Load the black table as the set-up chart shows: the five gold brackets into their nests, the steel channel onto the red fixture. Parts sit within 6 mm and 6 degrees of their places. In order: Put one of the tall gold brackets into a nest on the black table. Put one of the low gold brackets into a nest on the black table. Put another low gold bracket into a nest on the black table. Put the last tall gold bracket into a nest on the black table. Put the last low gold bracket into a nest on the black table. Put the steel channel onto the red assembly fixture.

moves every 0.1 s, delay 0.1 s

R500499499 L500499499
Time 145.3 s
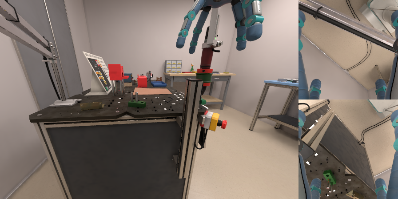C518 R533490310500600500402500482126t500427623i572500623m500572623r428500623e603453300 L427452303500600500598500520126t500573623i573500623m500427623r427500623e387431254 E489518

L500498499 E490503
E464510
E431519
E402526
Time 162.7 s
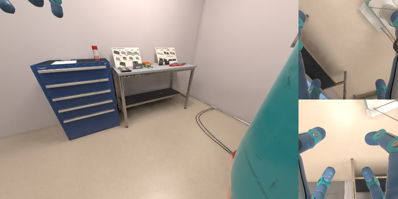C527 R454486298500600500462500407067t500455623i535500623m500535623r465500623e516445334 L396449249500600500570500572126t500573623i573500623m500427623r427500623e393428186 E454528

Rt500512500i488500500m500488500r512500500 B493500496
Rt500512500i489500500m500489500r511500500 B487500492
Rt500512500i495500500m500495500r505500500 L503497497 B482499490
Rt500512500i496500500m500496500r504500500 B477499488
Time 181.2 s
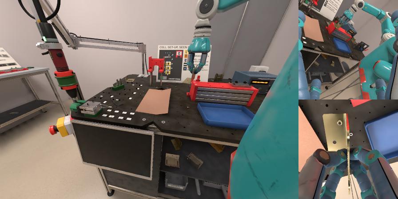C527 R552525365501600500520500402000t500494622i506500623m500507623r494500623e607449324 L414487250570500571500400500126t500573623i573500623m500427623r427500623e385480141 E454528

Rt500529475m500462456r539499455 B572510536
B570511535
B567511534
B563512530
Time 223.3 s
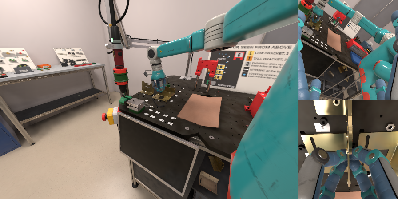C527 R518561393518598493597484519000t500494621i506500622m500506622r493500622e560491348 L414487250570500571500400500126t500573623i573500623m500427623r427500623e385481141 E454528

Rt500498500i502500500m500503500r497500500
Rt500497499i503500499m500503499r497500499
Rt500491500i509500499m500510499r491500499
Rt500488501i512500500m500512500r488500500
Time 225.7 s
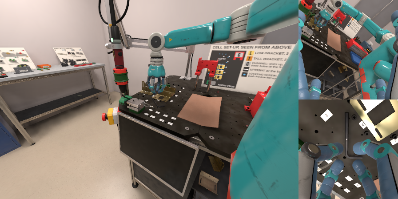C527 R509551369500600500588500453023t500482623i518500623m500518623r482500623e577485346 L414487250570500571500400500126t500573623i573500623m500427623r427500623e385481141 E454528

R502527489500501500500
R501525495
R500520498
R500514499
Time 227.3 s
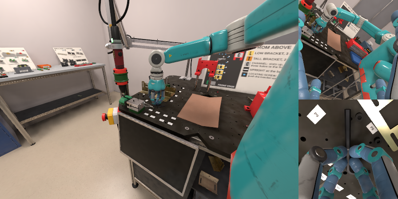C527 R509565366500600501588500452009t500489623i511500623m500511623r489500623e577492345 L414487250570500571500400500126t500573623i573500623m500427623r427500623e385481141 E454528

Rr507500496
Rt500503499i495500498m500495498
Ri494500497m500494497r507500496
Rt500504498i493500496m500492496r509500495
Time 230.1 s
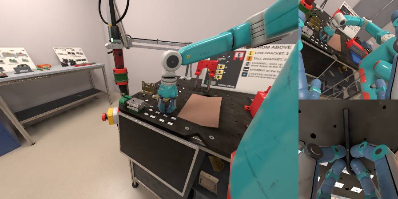C527 R520566348501600500559500419014t500487621i513500622m500514622r485500622e589488341 L414487250570500571500400500126t500573623i573500623m500427623r427500623e385481141 E454528

R506463500501503499500t500495501m500505501r494500501
R521461502503508498500t500495501i505500501r495500501
R538469504505514497500t500497501i503500501m500503501r498500501
R549477505505516497500t500498501
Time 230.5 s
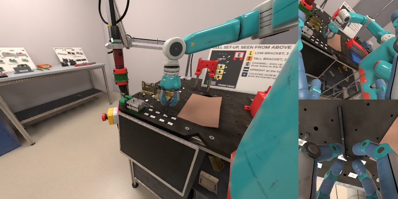C527 R524555348502600502554501416022t500482622i517500623m500518622r481500622e593480340 L414487250570500571500400500126t500573623i573500623m500427623r427500623e385481141 E454528

R553482506505516497500
R554484506506516497500i501500500
R553484506506517497500
R553484506506517497500
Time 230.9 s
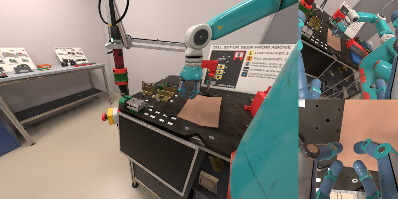C527 R546547351508599510533507406025t500481623i519500623m500519623r481500623e605459330 L414487250570500571500400500126t500573623i573500623m500427623r427500623e385481141 E454528

R553485507506516498500
R553485507507516499500
R553484507507516499500
R553484507507516499500
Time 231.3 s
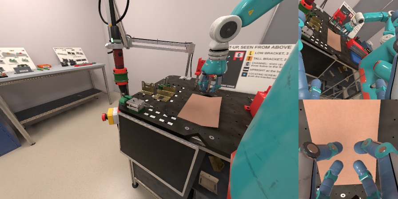C527 R569541354514598516509515402025t500481623i520500623m500519623r481500623e607438317 L414487250570500571500400500126t500573623i573500623m500427623r427500623e385481141 E454528

R553485507508516499500
R554485507508516499500e498480477
R554485507508516499500
R553484507508515500500
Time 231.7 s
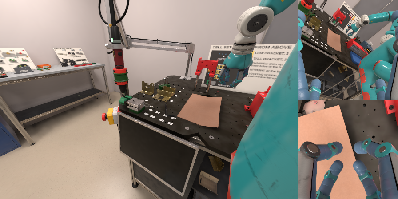C527 R592534357520595523486526404025t500481623i520500623m500519623r481500623e605426306 L414487250570500571500400500126t500573623i573500623m500427623r427500623e385481141 E454528

R550485506508514500500
R543487506507513500500
R535490505506510500500
R520493503503506500500
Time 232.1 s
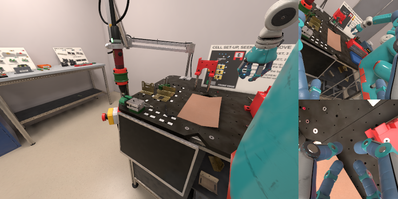C527 R614529360525592529467536413025t500481623i520500623m500519623r481500623e605422300 L414487250570500571500400500126t500573623i573500623m500427623r427500623e385481141 E454528

R507496501501502500500
hold
hold
B499500503
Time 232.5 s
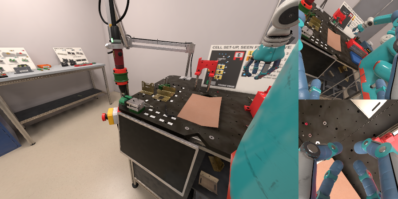C527 R619527361526592530462539416025t500481623i520500623m500519623r481500623e605421299 L414487250570500571500400500126t500573623i573500623m500427623r427500623e385481141 E454528

B498500512
B495500527
R500499499 L501498498 B492500542
R500499499 B490501553
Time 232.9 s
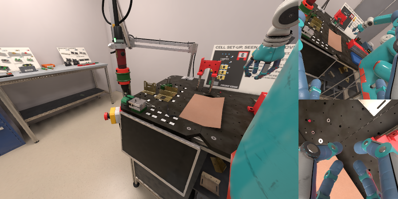C527 R619527361527592530463539416025t500481623i520500623m500519623r481500623e605421298 L414487250570500571500400500126t500573623i573500623m500427623r427500623e385481141 E454528

R498499500 L500499499 B489502563
R498498501 L499499499 B488502574
B486503582
B485505585
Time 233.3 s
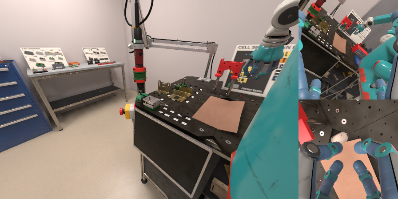C527 R618527361527592530463539416025t500481623i520500623m500519623r481500623e603421301 L414487250570500571500400500126t500573623i573500623m500427623r427500623e388481137 E454528

R500499500 B486506587
R499499501500499500500 B487507589
B488508585
R501499500 B489509574
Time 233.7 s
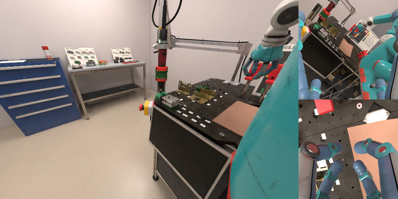C527 R618527361526592530463539416025t500481623i520500623m500519623r481500623e603421301 L414487250570500571500400500126t500573623i573500623m500427623r427500623e388481137 E454528

B491511561
R500498499 B494512548
R500498499 B497513534
R501499499 L500499501
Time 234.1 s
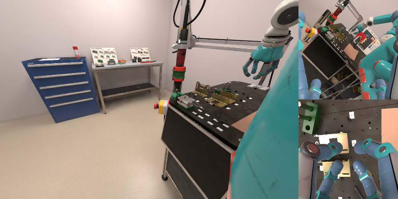C527 R618527361526592530463539415025t500481623i520500623m500519623r481500623e605421299 L414487250570500571500400500126t500573623i573500623m500427623r427500623e385481141 E454528

R502499499500501500500
R503499499 L502498501
hold
hold
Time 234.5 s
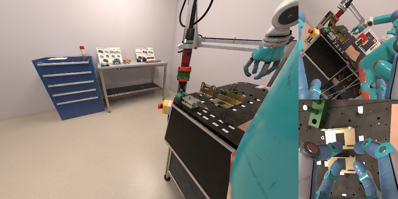C527 R619527360527592530463539416025t500481623i520500623m500519623r481500623e605421299 L414487250570500571500400500126t500573623i573500623m500427623r427500623e385481141 E454528

hold
R500498499
hold
hold
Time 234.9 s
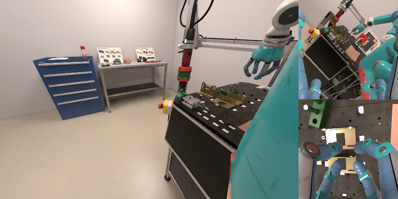C527 R619528361527592530463539416025t500481623i520500623m500519623r481500623e605421299 L414487250570500571500400500126t500573623i573500623m500427623r427500623e385481141 E454528

hold
B498500499
B492500497
B485500492
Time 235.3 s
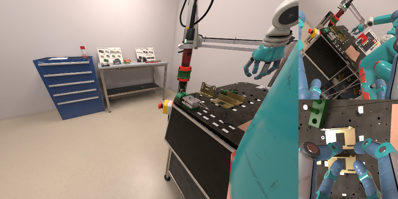C527 R619527360527592530463539416025t500481623i520500623m500519623r481500623e605421298 L414487250570500571500400500126t500573623i573500623m500427623r427500623e386481140 E454528

B476500489
B467499492
L502499498 B459499488
R502499498 B451498484
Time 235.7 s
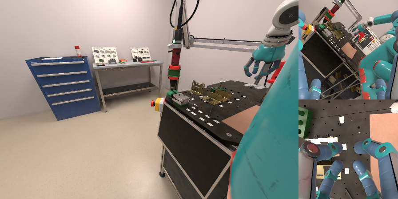C527 R619527360527592530463539416025t500481623i520500623m500519623r481500623e605421298 L414487250570500571500400500126t500573623i573500623m500427623r427500623e386481141 E454528

B443498480
R502499498 B438498473
L502498499 B434498469
B431498466
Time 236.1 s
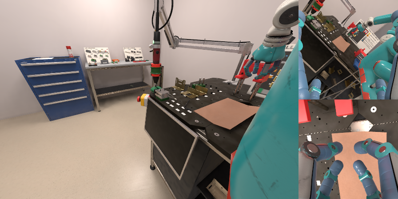C527 R619527360527592530463539416025t500481623i520500623m500519623r481500623e608421295 L414487250571500571500400500126t500573623i573500623m500427623r427500623e387481139 E454528

B430499464
B430499463
B431499462
B435499461
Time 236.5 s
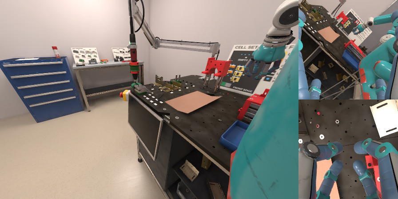C527 R619528360527592530463539416025t500481623i520500623m500519623r481500623e608421295 L414487250570500571500400500126t500573623i573500623m500427623r427500623e387481140 E454528

B439499460
B444500461
B450500463
B457500466
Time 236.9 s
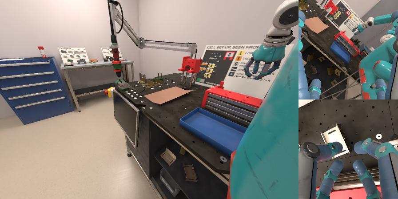C527 R619528360526592530463539416025t500481623i520500623m500519623r481500623e604421299 L414487250570500571500400500126t500573623i573500623m500427623r427500623e385481141 E454528

B466501470
B475501474
B484501481
hold
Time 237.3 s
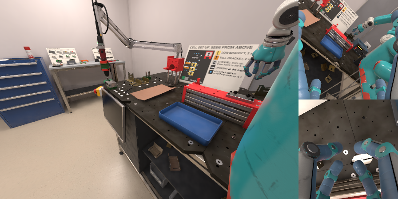C527 R619528360526592530462539416025t500481623i520500623m500519623r481500623e605421298 L414487250570500571500400500126t500573623i573500623m500427623r427500623e385481142 E454528

R498499501 L498499500
R498499502 L498499501
hold
hold
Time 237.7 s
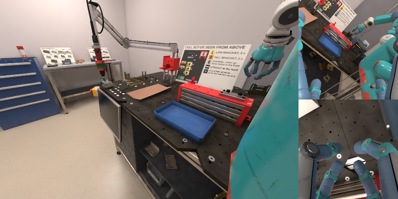C527 R619528360526592530463539416025t500481623i520500623m500519623r481500623e605421299 L414487250570500571500400500126t500573623i573500623m500427623r427500623e385481141 E454528

hold
hold
R502499502500501500500 B500500500
R514498510501505499500
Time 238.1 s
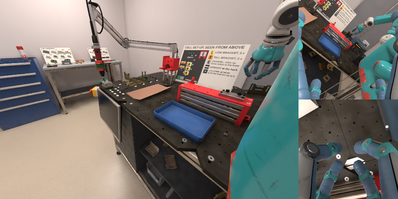C527 R619528360527592530463539416025t500481623i520500623m500519623r481500623e605421299 L414487250570500571500400500126t500573623i573500623m500427623r427500623e385481141 E454528

R528497519502510497500
R538497526503513496500
R542497529504515496500
R544496530504515496500
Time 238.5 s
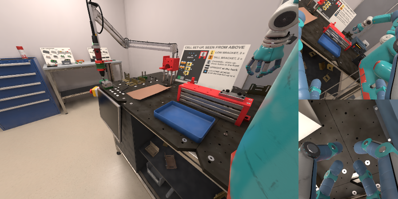C527 R629527368533590529454542422025t500481623i520500623m500519623r481500623e606425303 L414487250570500571500400500126t500573623i573500623m500427623r427500623e385481141 E454528

R544496530504515495500
R544496531505515495500
R544496531506515495500
R543496530506514495500
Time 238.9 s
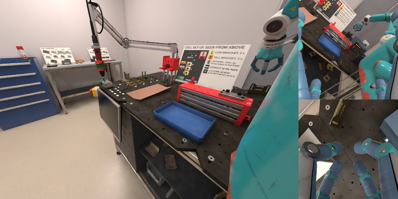C527 R648526380545586525440550437025t500481623i520500623m500519623r481500623e609435312 L414487250570500571500400500126t500573623i573500623m500427623r427500623e385481141 E454528

R540498527506513495500
R529509519505510495500
R516518510504507496500
R506514504
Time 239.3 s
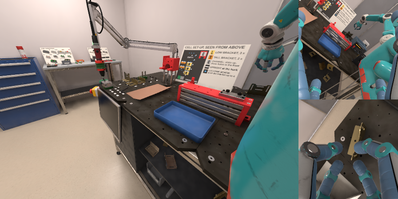C527 R665527391555581522434558453025t500481623i520500623m500519623r481500623e610448321 L414487250570500571500400500126t500573623i573500623m500427623r427500623e385481141 E454528

hold
hold
hold
R504511500502501505500
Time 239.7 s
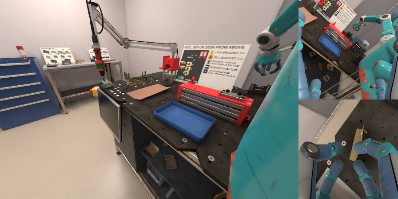C527 R666531392557579522433560456025t500481623i520500623m500519623r481500623e610452323 L414487250570500571500400500126t500573623i573500623m500427623r427500623e385481141 E454528

R508523501504502511500
R510529502505502513500
R510529502506502513500
R507530501505502510500
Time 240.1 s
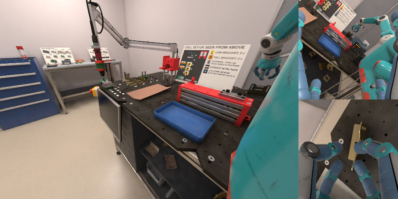C527 R669540392547585524425553460025t500481623i520500623m500519623r481500623e610458325 L414487250570500571500400500126t500573623i573500623m500427623r427500623e385481141 E454528

R505529501503501507500t500504500i496500500m500496500r504500500
R502526501t500505500i495500500m500495500r505500500
R501520500t500505500m500495500r505500500
R500510500t500505500i495500500m500495500r505500500
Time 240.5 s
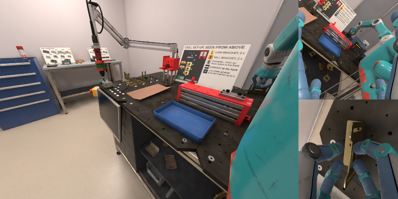C527 R671553393538588528419547464020t500483623i517500623m500517623r483500623e611471327 L414487250570500571500400500126t500573623i573500623m500427623r427500623e385481141 E454528

Rt500505500i495500500m500495500r505500500
Rt500505500i495500500m500499500r505500500
Rt500505500i495500500r506500500
Rt500505500r506500500
